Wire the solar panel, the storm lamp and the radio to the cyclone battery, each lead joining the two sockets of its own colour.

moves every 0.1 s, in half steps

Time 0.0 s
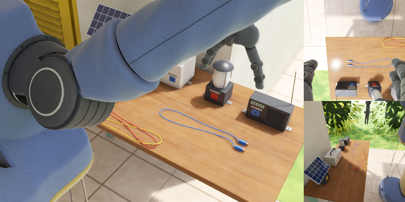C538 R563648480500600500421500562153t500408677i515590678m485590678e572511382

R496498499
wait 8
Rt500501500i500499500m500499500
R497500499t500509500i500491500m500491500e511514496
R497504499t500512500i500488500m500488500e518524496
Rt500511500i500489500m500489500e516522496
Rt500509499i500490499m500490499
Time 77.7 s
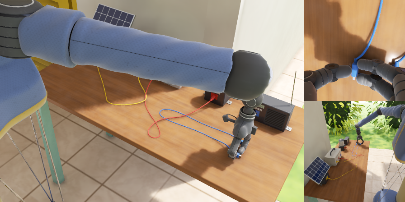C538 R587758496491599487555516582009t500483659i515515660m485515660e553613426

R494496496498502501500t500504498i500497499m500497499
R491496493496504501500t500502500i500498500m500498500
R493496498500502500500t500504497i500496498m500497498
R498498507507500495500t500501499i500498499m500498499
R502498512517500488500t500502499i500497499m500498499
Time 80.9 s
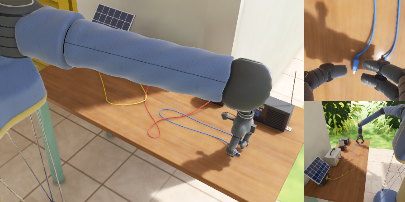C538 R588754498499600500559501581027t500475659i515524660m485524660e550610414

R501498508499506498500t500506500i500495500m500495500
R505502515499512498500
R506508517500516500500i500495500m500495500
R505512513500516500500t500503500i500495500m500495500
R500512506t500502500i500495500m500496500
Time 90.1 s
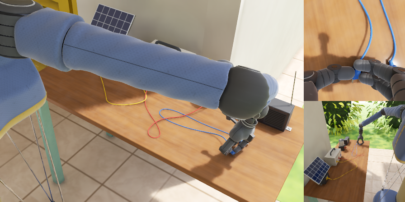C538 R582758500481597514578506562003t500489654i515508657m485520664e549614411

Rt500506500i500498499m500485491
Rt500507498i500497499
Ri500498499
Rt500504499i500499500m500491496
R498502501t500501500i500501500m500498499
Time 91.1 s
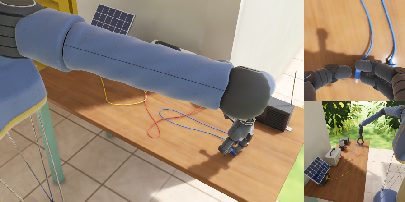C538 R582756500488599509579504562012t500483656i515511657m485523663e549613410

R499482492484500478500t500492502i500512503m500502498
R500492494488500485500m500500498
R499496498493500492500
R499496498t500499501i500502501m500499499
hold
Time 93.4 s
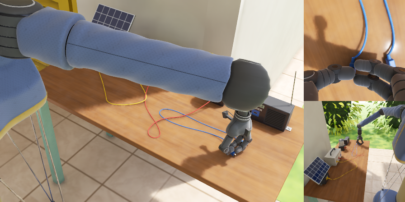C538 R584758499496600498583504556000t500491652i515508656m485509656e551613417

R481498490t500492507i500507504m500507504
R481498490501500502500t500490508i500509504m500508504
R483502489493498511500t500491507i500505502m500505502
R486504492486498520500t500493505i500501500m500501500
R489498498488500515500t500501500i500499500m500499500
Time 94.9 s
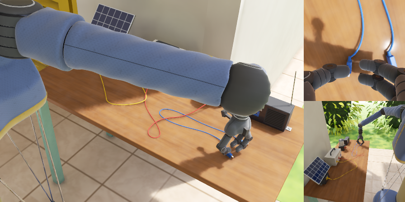C538 R583755498499600500585501553016t500480658i515518660m485519661e549612412

hold
hold
hold
R497498497t500503499i500498499m500498499
R495500493t500509496i500493497m500492496
R496502495t500503499i500498499m500498499
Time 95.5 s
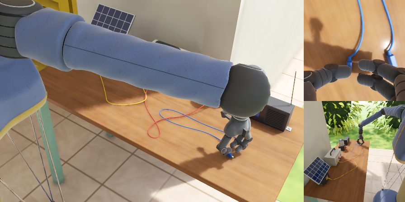C538 R583756498499600500585500552008t500485656i515515659m485515659e549612411

R497504497t500509496i500493497m500493497
R497506499t500499503i500500502m500500502
R496506499t500502499i500497499m500497499
R492504496497500503500t500496503i500502502m500502502
R487502494496500506500
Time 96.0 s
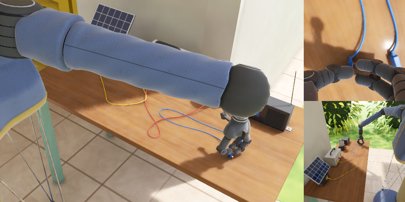C538 R583757497498600499585502552003t500488656i515513659m485513659e549613412

R485500493496500506500t500496504
R485500493t500495504
R486500490t500495504
R483500489
R483500489502500499500t500495504
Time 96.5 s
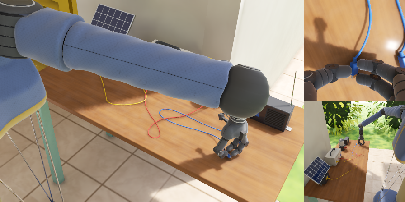C538 R579758495496600498585504552009t500483659i515514660m485514660e549613411

R484500491500500500500t500497503
R485500493493500511500t500501499e508500527
R483500495488498519500t500503498
R490498497488500515500
R493498498494500506500
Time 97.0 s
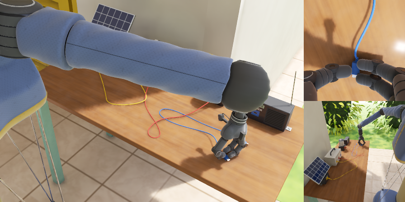C538 R576758494487599492584515552008t500484659i515514660m485514660e550613416

hold
hold
R497498497
Rm500500501
Ri500500501
hold
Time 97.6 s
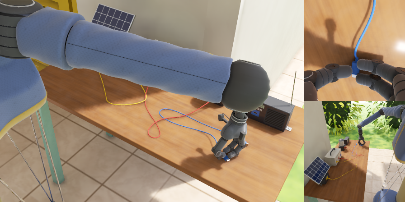C538 R576758493486599492584516552007t500484659i515514660m485514660e550614417

R498498501500502500500t500501499
R496498501499508503500t500504498i500497499m500497499
R496498501499512503500t500508496i500494497m500494497
R497496503501508497500t500510495i500492496m500492496
R499496504507502489500t500498502i500501501m500501501
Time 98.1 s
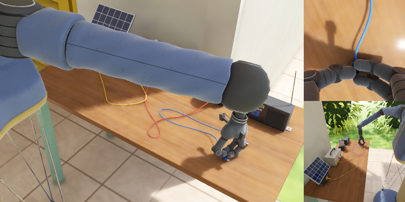C538 R576758494487599493587515547000t500493655i515508657m485508657e550614417

R505496507512500481500
R505498507516500479500
R507498508521500488500
R505498509525502504500
R500498506525502521500
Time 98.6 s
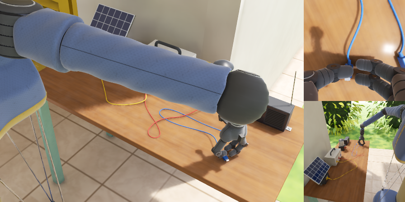C538 R578758496493599509588501548003t500487658i515512660m485512660e547613406

R495500504520500527500
R495498504513500519500
hold
hold
hold
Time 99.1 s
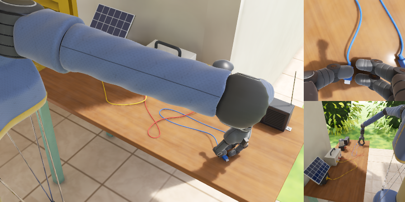C538 R578758497483597517588507548003t500487658i515512660m485512660e546613404

hold
R488502491494498506500t500492501i500506500m500506500
R480504486488498509500t500491501
R480508492484498497500t500490502
R486510497483498483500t500492503e510498526
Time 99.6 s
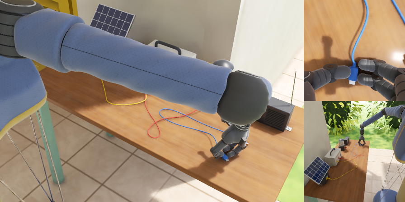C538 R575759496482598509587512548014t500481656i515517660m485517660e547614407

R489512500483498472500
R495512504486498467500t500495505
R498504505492498477500t500502500
R497500503t500504500m500501501
Rt500504500
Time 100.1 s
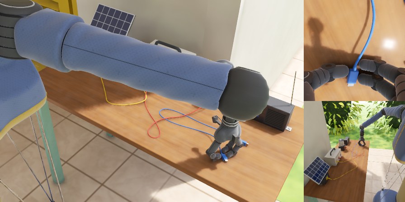C538 R574761496499600500587501549017t500479659i515518660m485518660e548614410

Rt500503500
hold
Rt500502501i500501501m500501501
Rt500500501i500497501
R500496500498500505500t500499500i500496500
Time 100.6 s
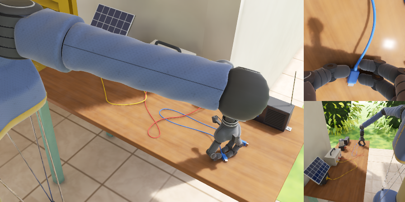C538 R574761496499600500587501549015t500480659i515517660m485518660e548614410

R500496500493500511500i500495500
R500496500i500495500
Ri500495500
Ri500495500
Ri500495500
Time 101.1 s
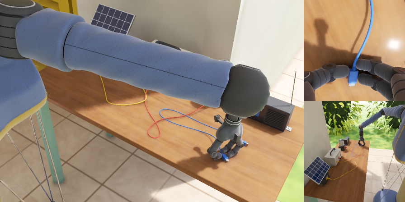C538 R575761496494600498587506549013t500479659i515510660m485518660e549614413

Rt500502500i500499500m500499500
Rt500511494i500493495m500492496
Rt500521488i500486490m500484492
Rt500526483i500480486m500479488
hold
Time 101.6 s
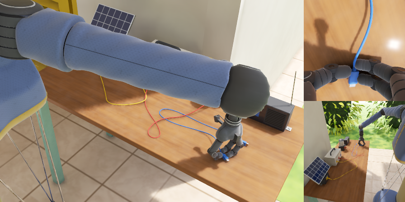C538 R575761496494600497587506549007t500483657i515509659m485516659e549614413

Rm500479489
hold
Rt500524484i500480487
R498496501
R498492501
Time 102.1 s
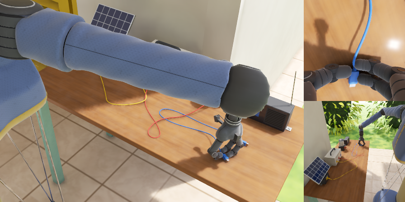C538 R575761496494600497587506549007t500484658i515508659m485516660e549614413

R498488501500498500500
R496480499499490498500
R496472501501478497500
R499462503502462495500
R503454503502452493500
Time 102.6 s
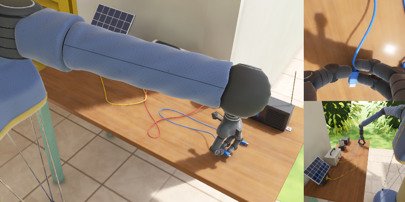C538 R575755496498600498575503566006t500484658i515508659m485516660e549612410

R505448507504446492500
R512446515504446494500e498478488
R522446526504446494500
R530450536504446494500i500480487m500478487
R537464544505446496500
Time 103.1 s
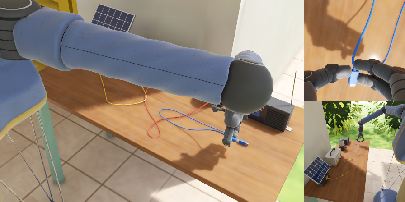C538 R581742503503600502535497594006t500484658i515508659m485516660e548607408

R544478546507446495500
R546490549507446495500
R546496551507446495500e511498541
R546504551508446497500e514502550
R544508552509446497500e511502549
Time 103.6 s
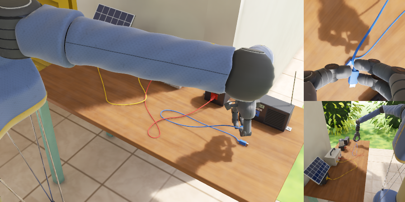C538 R594742516502599510486491599006t500484658i515507659m485516660e551606417

R541516549508446497500
R538516546508446499500
R532524541508446499500
R530520536508446499500
R522518532509446501500t500524484i500479487m500478488
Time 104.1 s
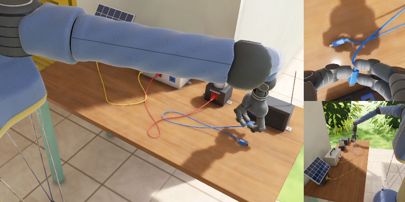C538 R604748527495599516441484579005t500485658i515508660m485516660e554609431

R518518525509446501500e509510560
R513516519507446502500
R510510516507450502500t500524483i500478485m500476486
R507506512505468502500
R504504505
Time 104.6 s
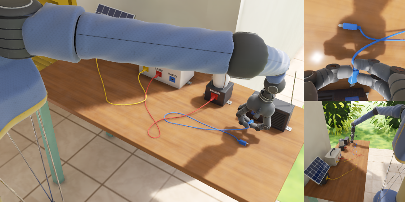C538 R607752532486597519416478550004t500485658i515507661m485516662e555610443

R499500503
R496498499499500498500t500525482i500477485m500476485
hold
R498496501
R498496501501500502500
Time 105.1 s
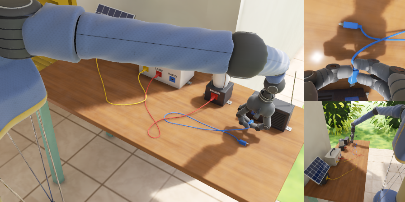C538 R607752532486597518416479550004t500485659i515507661m485515662e555610445

R499496504507498512500
R503494508515494524500
R506492511519494529500
R505492513520494531500
R502494510518494532500
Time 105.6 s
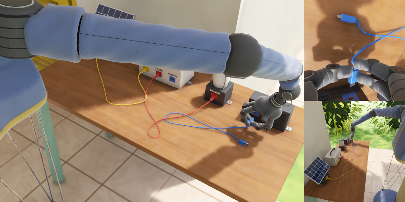C538 R608751535464588530421454541004t500485659i515507661m485515662e555616453

R503494508517494530500
R499494504511496517500
R498494501505498507500
hold
hold
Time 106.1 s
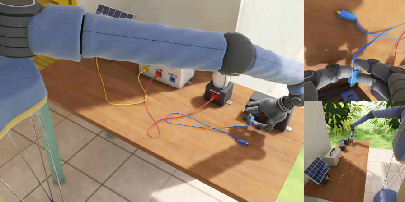C538 R609751536453581535426442535004t500485659i515507661m485515662e554622464

hold
R500500513499502498500
R506500523
R507500525
R509498520
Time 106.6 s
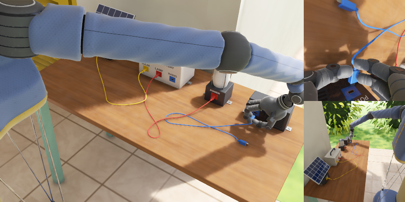C538 R611751540454581535426443536004t500485659i515507661m485515662e553623469

R506496517
R504494511501502497500
R501494508
R502494506
R501496508500500500500
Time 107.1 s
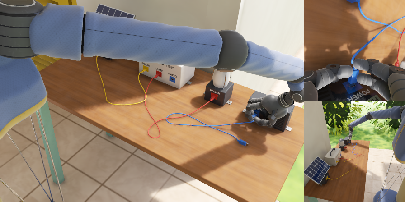C538 R613751543455582536426443536003t500486659i515507661m485516662e552625474

R501496508
Rt500526481i500477484m500475484
R500496506
hold
hold
R503496509
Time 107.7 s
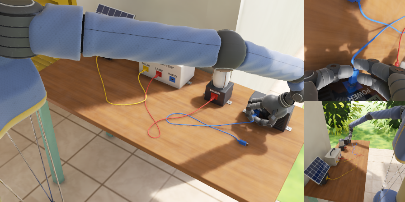C538 R613751543455581536426443536003t500486659i515507662m485516662e551626475

R505496513
R506494517
R507494519
R510494522
R511494524
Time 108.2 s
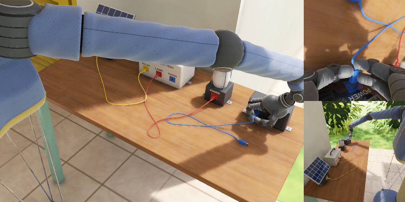C538 R613751543454581536426443536003t500487659i515507662m485517662e551627478

R512494527
R513492529
R510492528
hold
hold
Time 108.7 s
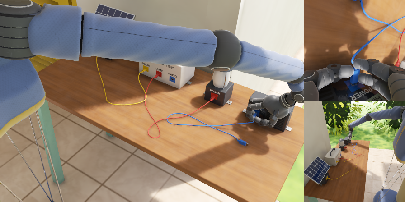C538 R614752543454581536426442535003t500487660i515507662m485518662e550629480

R506490523496502501500
R505488519494502502500
R502488516492502503500
R500488513
R500488511494500502500
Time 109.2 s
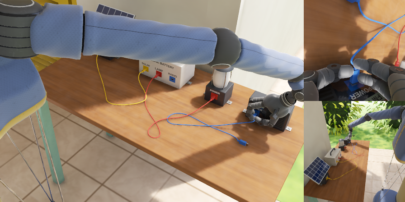C538 R614751543452581533428442538003t500487660i515507662m485517662e550628483

R498490507494500502500
R497490510
hold
hold
hold
R498490507
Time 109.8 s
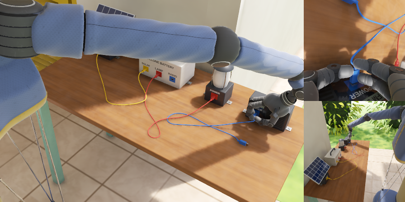C538 R614751543451581532429442539003t500487660i515507662m485517662e549628485

R496488508
Ri500476482m500472483
R498488507
R500488511
R501488515
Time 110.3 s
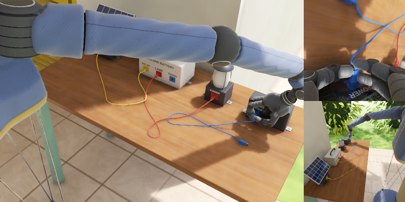C538 R614750543451581531429442539003t500486660i515507662m485517663e549628485

R502488516
R504490518
R504490516t500526478
R504490518
R504490518
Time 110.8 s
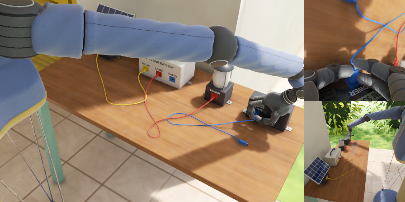C538 R614750544451581531429442540003t500486660i515507662m485516663e548629488

hold
hold
R502492512
R498494507
R497494503
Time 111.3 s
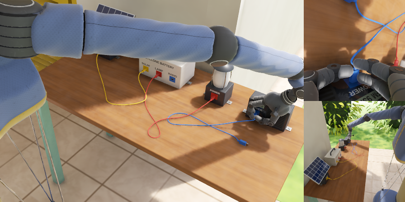C538 R614750544451581531429442540003t500486660i515507662m485516663e548629487

R496496501
R494496502
R494496500
hold
R494498500
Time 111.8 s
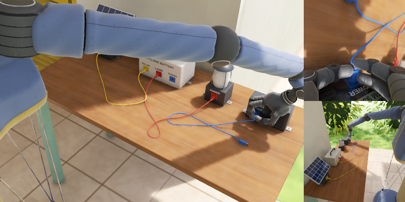C538 R614750544451581532429442539003t500486660i515507662m485516663e549628486

hold
hold
R493494498
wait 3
R493492498
hold
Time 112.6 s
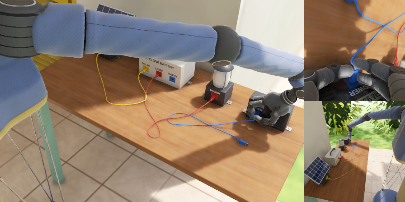C538 R614750544451581532429442539003t500486660i515507662m485516663e549627485

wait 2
R493494498t500526479i500477483m500474483
R493496498t500518487i500486489m500481488
R495498498t500502495i500503496m500496494
Rt500492499i500514498m500505497
Rt500490499i500516498m500506497
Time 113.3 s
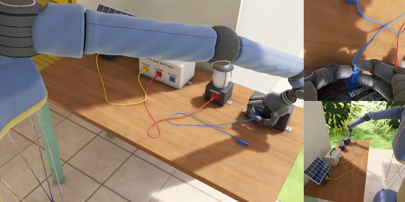C538 R614750544451581531428442539011t500483658i515514660m485518660e549628485

Rt500490501i500514500m500506499
Rt500495500i500506500
Rt500499500i500501501m500501500
Rt500501500
Rm500499500
Rt500501500i500499500
R496492495
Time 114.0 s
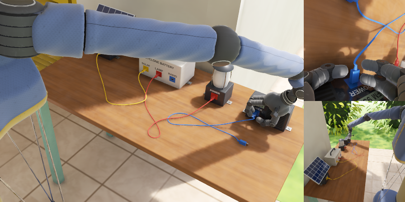C538 R614750544451582531428442539024t500477659i515522660m485522660e549628485

R497486491
R499480485
R499476481500504500500
R495476474497514497500
R491474469495524491500
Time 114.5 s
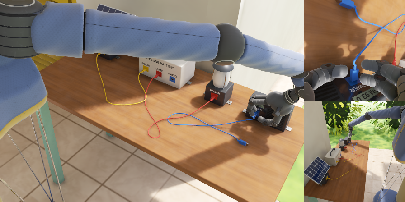C538 R615747541453582533429443542023t500477659i515522660m485522660e552623477

R486472467492530490500
R482474468493530492500
R479478471493532492500
R477480472491534493500
R470480464488540491500
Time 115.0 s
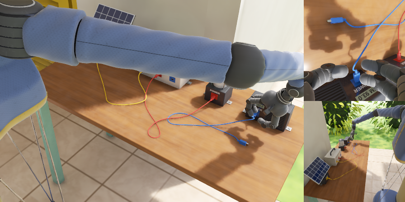C538 R612742533471588537441453565023t500477659i515522660m485522660e554616440

R463482458486546490500
R461482450484552491500
R459488453485552493500
R462500461483552494500
R468516469482554496500
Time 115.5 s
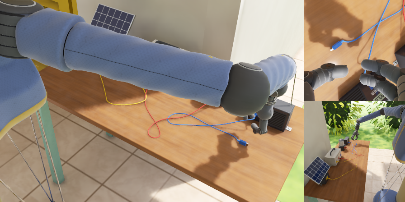C538 R603739521494595531474469591023t500477659i515522660m485522660e549613413

R475526477480554499500
R481528482479554501500e507508525
R484526487478554504500
R488522491480554503500
R491518493481554505500
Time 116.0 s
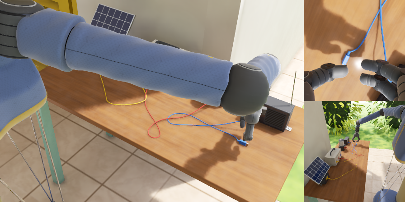C538 R599747516504599513522486597023t500477659i515522660m485522660e550616417

R491514493481552507500
R492508496484542508500
R496504499488532507500
R496500499492518503500
hold
